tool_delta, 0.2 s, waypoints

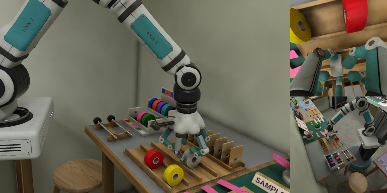R 141 409 776, 7 100 5, 56 -8 82, 48, tips 0 -16 143, 25 -8 109, 16 22 109, -30 43 148, -26 -9 108. Base. Camera 448, 1 28 96, 100 -4 0

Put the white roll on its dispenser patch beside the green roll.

R500500499500500500485t500498500i500500500m500499500r504493499l500500500 B500500500
